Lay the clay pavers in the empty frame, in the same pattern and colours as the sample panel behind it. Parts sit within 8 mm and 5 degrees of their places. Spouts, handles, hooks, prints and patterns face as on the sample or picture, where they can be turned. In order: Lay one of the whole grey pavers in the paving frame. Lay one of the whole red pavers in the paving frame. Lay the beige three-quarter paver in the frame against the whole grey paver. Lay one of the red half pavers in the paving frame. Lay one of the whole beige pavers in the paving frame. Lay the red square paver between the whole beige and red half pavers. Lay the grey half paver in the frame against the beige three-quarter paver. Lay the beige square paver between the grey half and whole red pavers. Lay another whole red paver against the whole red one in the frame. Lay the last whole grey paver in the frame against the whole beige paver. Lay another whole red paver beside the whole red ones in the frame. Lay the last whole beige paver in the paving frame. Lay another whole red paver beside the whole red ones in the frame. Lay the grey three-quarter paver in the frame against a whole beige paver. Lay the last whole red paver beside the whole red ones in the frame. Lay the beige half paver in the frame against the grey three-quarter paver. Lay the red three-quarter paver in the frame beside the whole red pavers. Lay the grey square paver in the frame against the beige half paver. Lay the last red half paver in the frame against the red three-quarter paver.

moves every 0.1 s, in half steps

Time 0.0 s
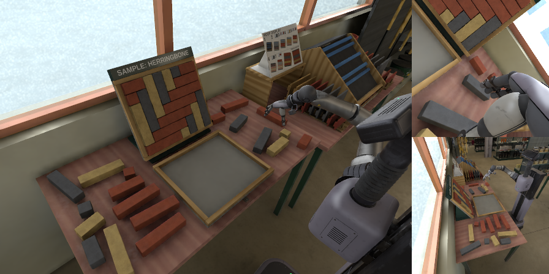C541 R592672477500600500430500571081t513490603i518589604m503590605r489590602e678648440

R498498498
R498498500
R495496506504504502500
R492492517507508509500
R487488533513514515500
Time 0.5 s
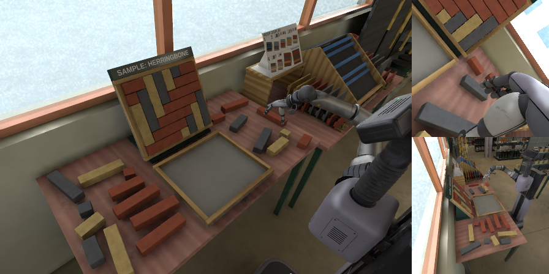C541 R591672479498600502432497573081t513490603i518589604m503590605r489590602e678648440

R481480550520520522500
R477472566525524529500
R472460578532526537500
R471450586538526544500
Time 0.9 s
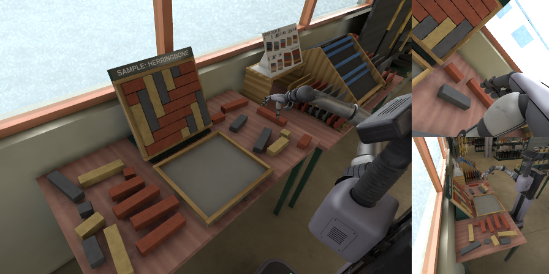C541 R587667490483597516443477579081t513490603i518589604m503590605r489590602e678648441

R469438589543524551500
R467428585547518555500
R464420577548510557500
R461416562550498557500
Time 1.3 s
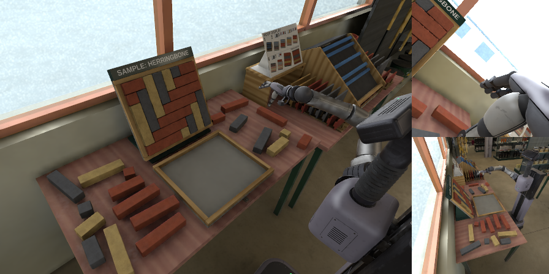C541 R582657503463584538460448576081t513490603i518589604m503590605r489590602e677649441

R457418544551486553500
R453426523549474547500
R450444499545462537500
R448468479538450526500
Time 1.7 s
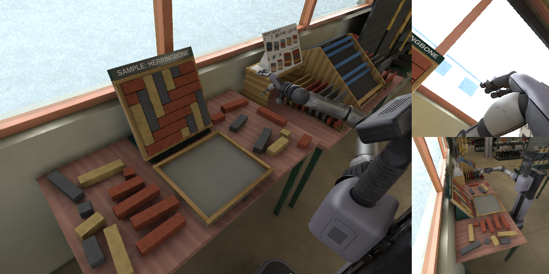C541 R574644509436556552471419552081t513490603i518589604m503590605r489590602e675650442

R450498463529442511500e496512504
R453532453521438494500e494508503
R461566448510440477500e496506504
R473600449500444462500e491510505
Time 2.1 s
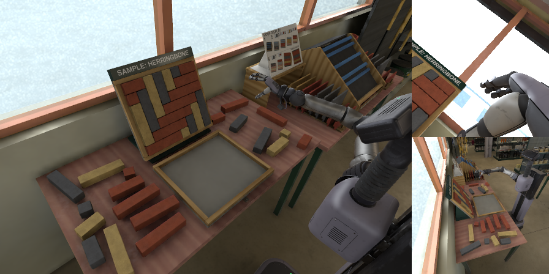C541 R566648502423553535456416531081t513490603i518589604m503590605r489590602e674652443

R491626455489452449500e496514504
R511642467482462438500e496514504
R530652479479474432500e496514504
R549654491475486427500e494508503
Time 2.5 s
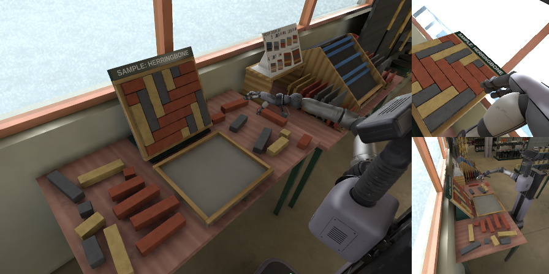C541 R568671496438577514427437525081t513490603i518589604m503590605r489590602e673654444

R564648502475496425500e494506503
R573636509477506427500e494506503
R579618516481514432500e496510504
R579600518484518438500
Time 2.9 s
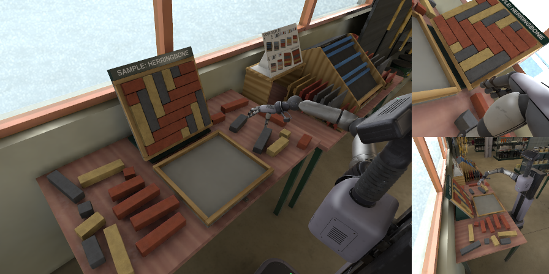C541 R580693497472596504410472533081t513490603i518589604m503590605r489590602e672655444

R574580520487520446500
R566564519491520455500
R555546516493518465500
R539530510496514476500e498504502
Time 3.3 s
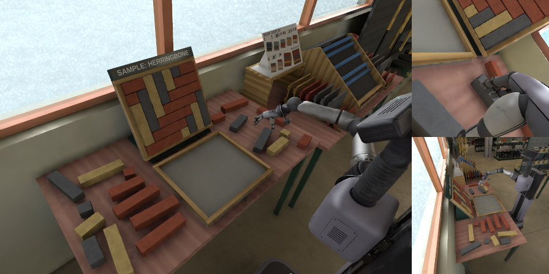C541 R591704500495600500410496543081t513490603i518589604m503590605r489590602e672655444

R524516504e502510500
Re500506500
hold
R500500498500500498500
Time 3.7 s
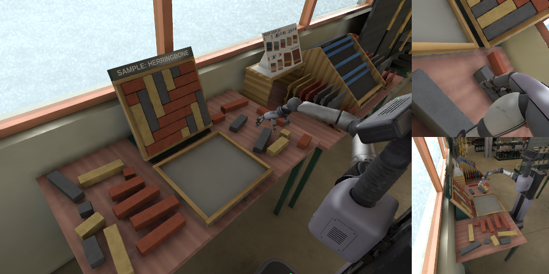C541 R594705501500600500411500546081t513490603i518589604m503590605r489590602e672656444

R498498498
hold
hold
R500508498t500508501i500492501m500492500r500492500
R500520498t500512501i500488501m500488500r500488500
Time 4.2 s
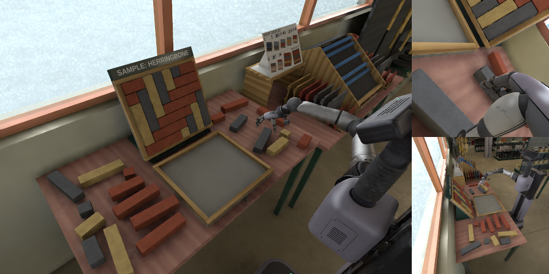C541 R593705501500600500411500546081t513491604i518587605m503588605r490588602e672656444

R500534498t500512501i500487501m500488500r500488500
R500540498502502500500t500508500i500493500r500494500
R500546496t500510500i500495500r500494500
R498546496t500503500i500498500m500497500r500497500
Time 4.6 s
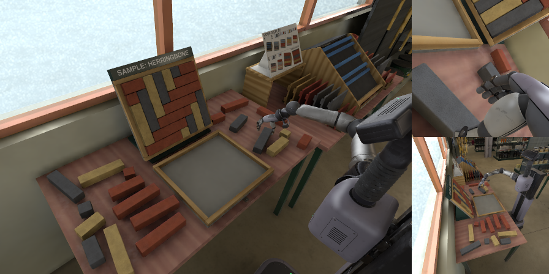C541 R594711501500600500411500546059t513504605i518574606m503577605r490577602e671657445

R498548496t500510500i500495500m500496500r500496500
R498548498t501524497i500486499m500491499
R500544498t500504500i500498500m500499500r500499500
R500540498t500492500i500504500m500501500
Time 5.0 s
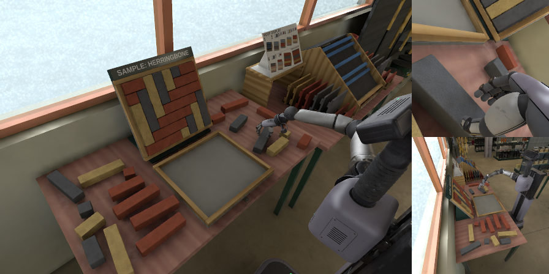C541 R593719501500600500412500547034t513521604i518565605m503570605r490573602e671659445

R500530498m500502500
R502532496t500485501
Rt500484500
Rt501482500
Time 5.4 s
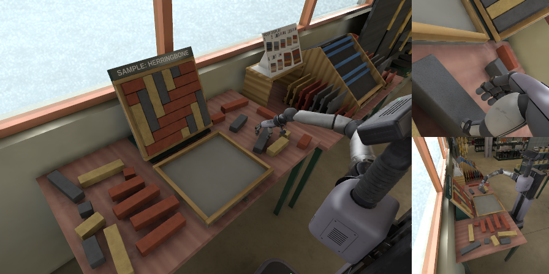C541 R592719501499600501411499546043t512517603i518572606m503572605r490573602e669659445

Rt501480500
Rt502479501
Rt502481500
Rt502493500
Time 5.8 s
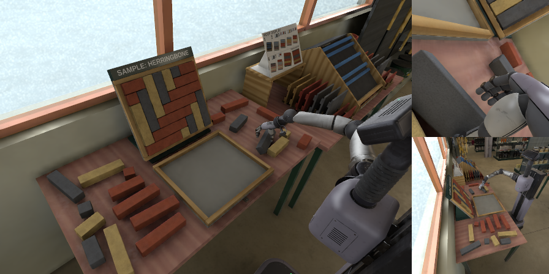C541 R594722500501600500412501547066t513494603i518573606m503572605r490573602e670659445

Rt501502501
Rt500507501
R494496499t500510501
R492492501t500513501
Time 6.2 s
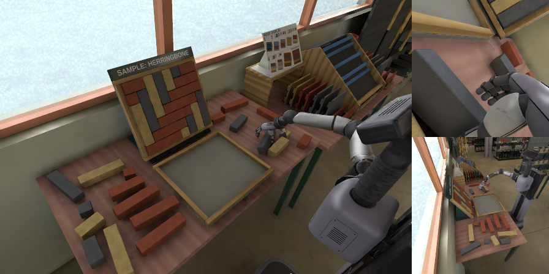C541 R594723500501600500412500547066t514494604i518573606m503572605r490573602e670660445

R488486503t499513501
R487484505t499512500
R489486505t499511500
R489486505t500510500
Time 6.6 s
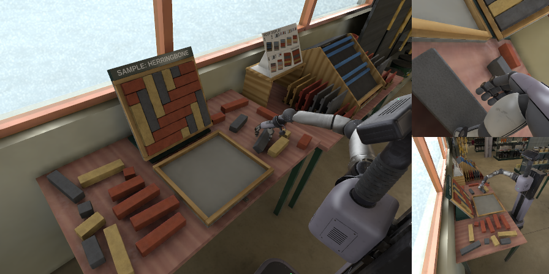C541 R592721501500600501411500547054t513506604i518573606m503572605r490573602e669659446

R492488501
R494484499t500500501
R500480496t500496501
R505478494t500495500
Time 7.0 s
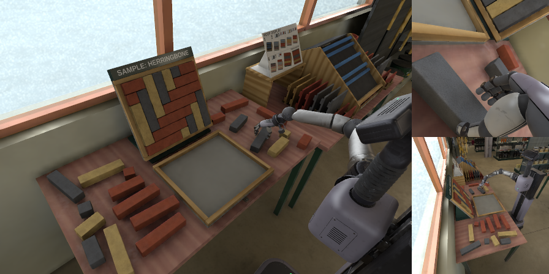C541 R591719502500600500411500547050t513510604i518573606m503572605r490573602e668658446

R511476493
R511478493
R509484493
R505490494
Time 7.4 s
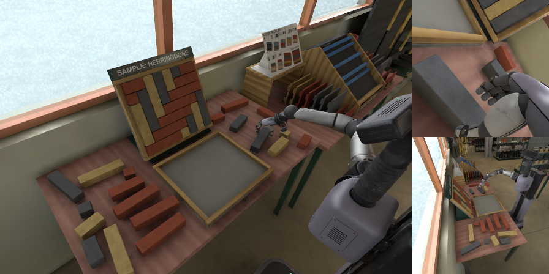C541 R593716501500600501412500547054t513506604i518573606m503572605r490573602e670658445

hold
hold
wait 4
R498496496
hold
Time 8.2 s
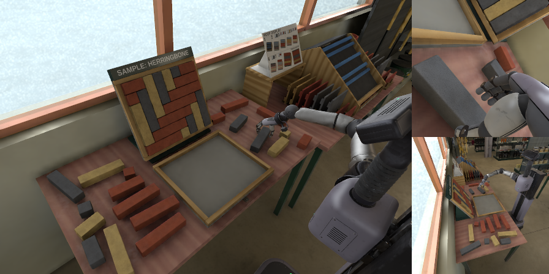C541 R593715501500600501411500547054t513506604i518573606m503572605r490573602e671658445

hold
R500498498
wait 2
R494500501500502500500
R489500505500504500500
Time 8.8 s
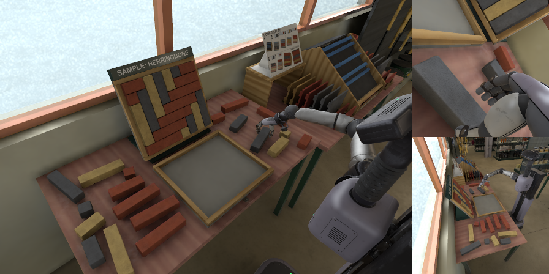C541 R593715501500600501412500547054t513506604i518573606m503572605r490573602e671658445

R485504507500506500500e487506507
R485510507500508500500
R490518503
R496526502
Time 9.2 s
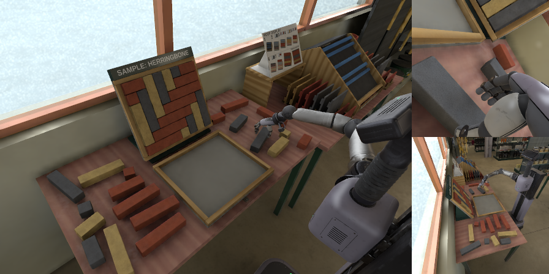C541 R591717502500600500413500550054t513506604i518573606m503572605r490573602e669658446

R498530500
R500532498
R498528498
R498522498
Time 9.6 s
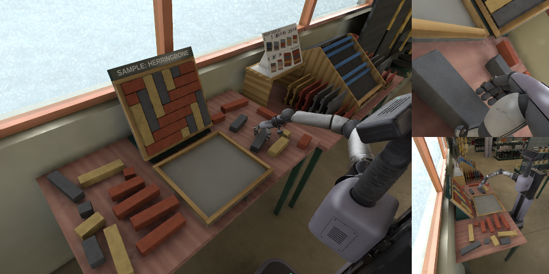C541 R591722502500600500414500550054t513506604i518573606m503572605r490573602e668659446

hold
R500506498
hold
hold
hold
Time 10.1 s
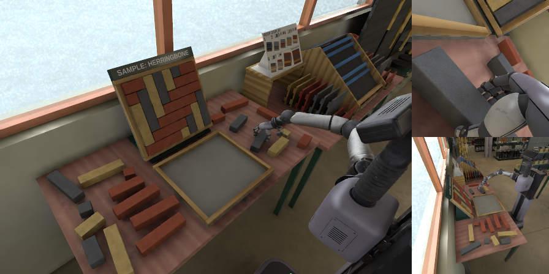C541 R591724502500600500414500550054t513506604i518573606m503572605r490573602e667660446

Rt500506500i500496500m500495500r500495500
hold
Ri500496500m500495500r500495500
Rt500505500i500495500m500500501r500495500
Rt500499500m500501500r500500499
Rt500507500i500497500m500498500r500499500
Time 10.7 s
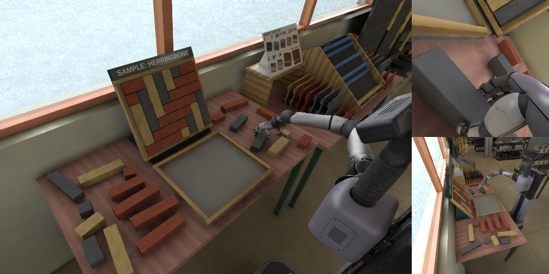C541 R591723502500600500414500550046t513510604i518568606m503569606r490568602e667660446

Rt501523496i500489499m500493499r500497500
Rt503537489i499481496m500489497r500495500
R500496498t504539487i499478495m500488497r500494499
R498492498t504539486i499476494m500486497r500493499
R498484498
R500474498
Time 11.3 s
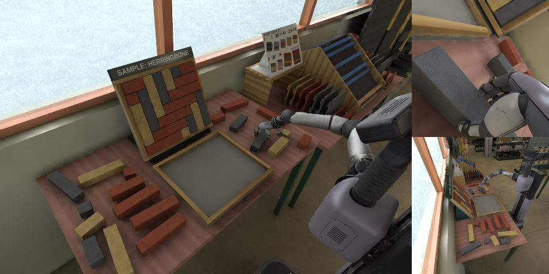C541 R591723502500600500413500550042t513513605i517567605m503568605r489568602e667660446

R500458498
R498440498
R503424494502498500500
R515408491500492500500t501539485r501494499
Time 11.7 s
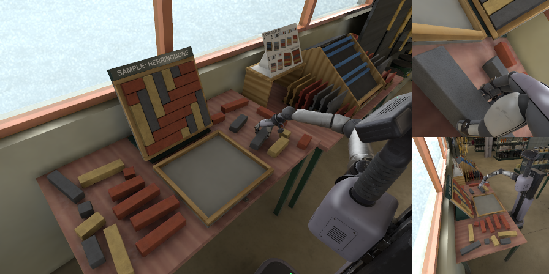C541 R591717502500600500413500550042t515513605i517567605m503567605r489567602e669658446

R533406487500484500500
R556414482500474500500
R579432474500466500500
R598450470500458500500t500539485
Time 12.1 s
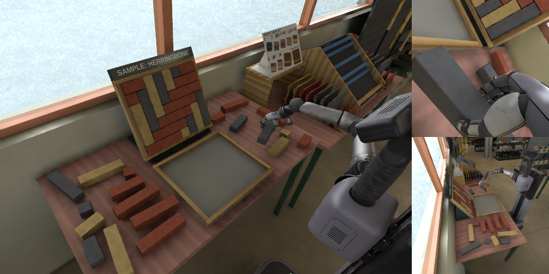C541 R597707501500600500409500542042t515513605i517568605m503567605r489567602e675656443

R610466467500452500500
R618478466500448500500
R620484464500446500500
R620490464500446500500t499539485
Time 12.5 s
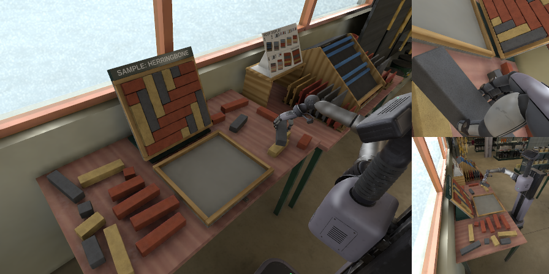C541 R616702496501600500401501515042t514513605i517567605m503567605r489567602e685658437

R616492464500446502500
R610492465500450502500
R598492470500456500500
R581492474500464500500
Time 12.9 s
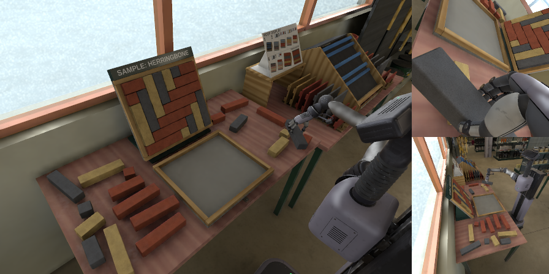C541 R631702491500600500400500491042t512513605i517567605m503567605r489567602e692660431

R558492480500474498500
R538492486500482500500
R521492490
hold
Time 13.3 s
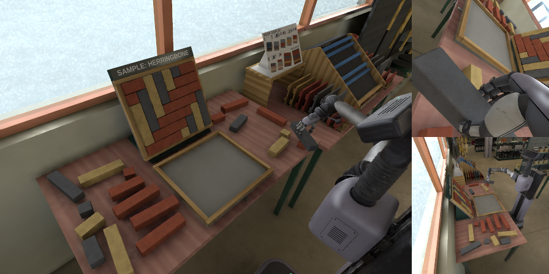C541 R641702489500600501403500476042t512512605i517567605m503567605r489567602e694661430

hold
hold
R498492498500500498500
hold
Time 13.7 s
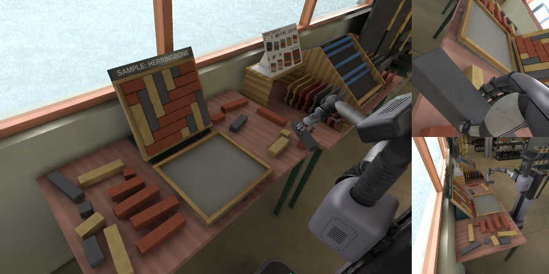C541 R642702488500600500403500475042t512512605i517567605m503567605r489567602e694661430

hold
R498492496500500500500
B500501503
B498503514
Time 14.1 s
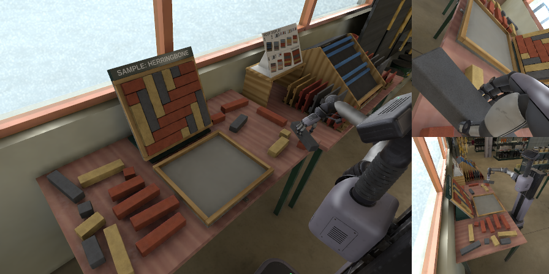C541 R641702489500600500403500475042t512512605i517567605m503567605r489567602e693661430

B496507529
R496490496 B494510544
B493513557
B492515567
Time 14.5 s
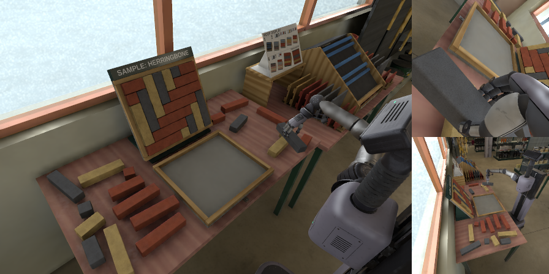C541 R619702484500600500408500462042t512512605i517567605m503567605r489567602e682661433

B491517573
B490517575
B490517574
B490515570
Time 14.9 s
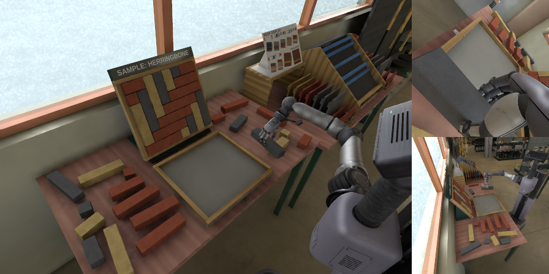C541 R587702471500600500418500443042t512512605i517567605m503567605r489567602e659661434

B492514562
B493511551
B496509537
B497505522
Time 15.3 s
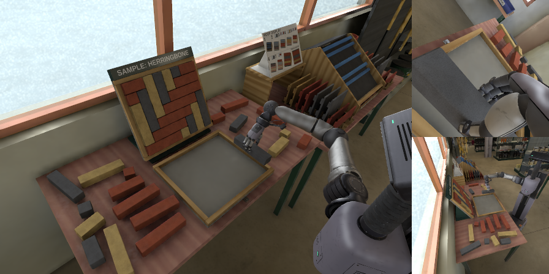C541 R568702459500600500426500432042t512513605i517567605m503567605r489567602e642661432

hold
hold
hold
hold
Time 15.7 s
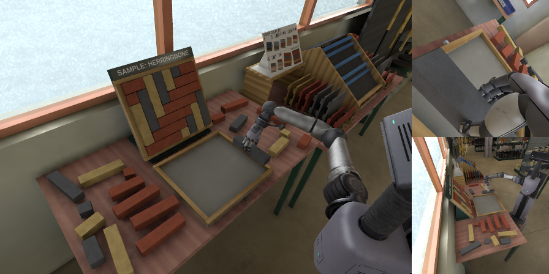C541 R568702459500600500427500432042t512512605i517567605m503567605r489567602e641661432

hold
R502498496500500500500
R504510498498498498500
R504530498
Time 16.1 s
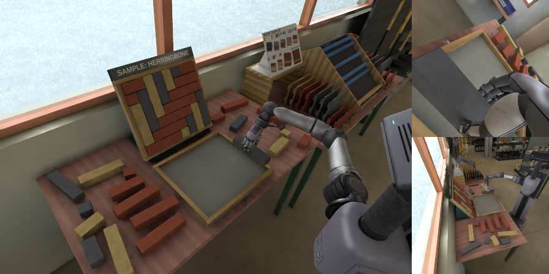C541 R568704459501600499427500432042t512512605i517567605m503567605r489567602e641661432

R502548496
R502558496
R502558496
R502550498
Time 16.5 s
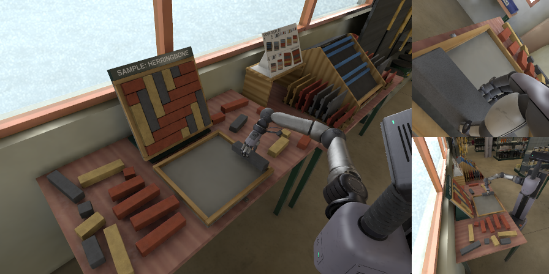C541 R568713459501600499427500431042t512512605i517567605m503567605r489567602e640661432

R502540498
R506526499
R510514497
R512508497
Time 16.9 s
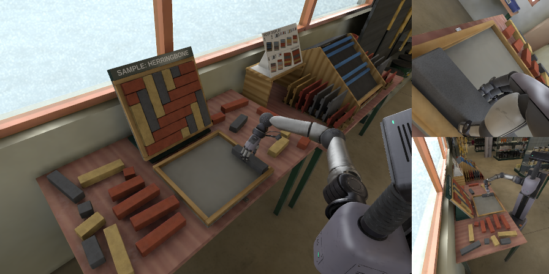C541 R569719459501600499427500431042t512512605i517567605m503567605r489567602e640662432

R510504497m501487496r500494500
hold
hold
hold
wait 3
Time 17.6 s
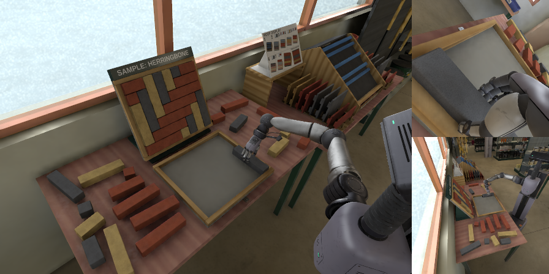C541 R570720459501600499427500431042t512513605i517567605m503568605r489568603e640662432

R500492496
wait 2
R500498496t500521496i501488499m501493499r500497500
Rt501500500i500500501m500499500r500499500
R502500496t500499500i500502500m500501500r500502500
Rt500498500i499503500m500503500r500503500
R502500498t500498499i500504499m500504499r500504500
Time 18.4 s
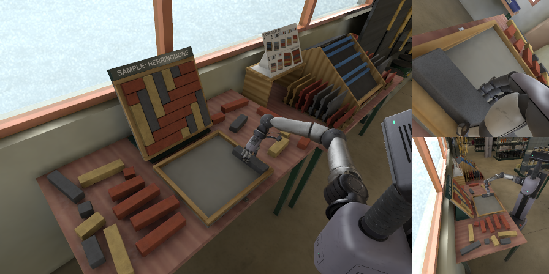C541 R570720459501600499427500431047t512510605i517569606m503569606r489569603e640662432

R500498498t500491499i500507500m500508500r500508500
R500492498t500485499i501515500m500515500r500514499
R500482498i501511500m500512500
R500464498t501493500i501505499m500505499r501506499
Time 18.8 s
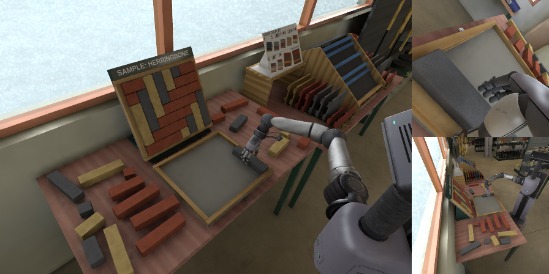C541 R570720459501600499427500431073t512497604i517583606m503582606r489582602e641662432

R498452498
R487446493500504500500t500501501
R473450485500510500500
R450458473500518500500
